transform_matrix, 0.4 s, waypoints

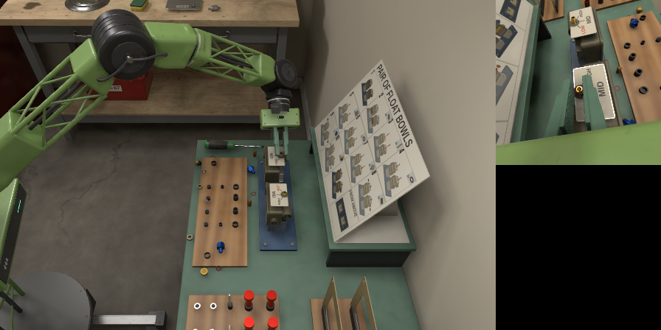R 998 30 1021, -11 -81 -58, -99 12 1, 14. Base. Camera 740 -721 1866, 14 65 -75, 98 -20 1
matrix: -0.059 -0.992 -0.107 0.998 -0.580 0.122 -0.806 0.030 0.813 0.014 -0.582 1.021; gripper: 0.014
base: 0.000 0.000 0.000

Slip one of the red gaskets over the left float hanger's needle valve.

matrix: -0.052 -0.993 -0.102 0.998 -0.582 0.113 -0.805 0.030 0.811 0.018 -0.584 1.021; gripper: 0.019
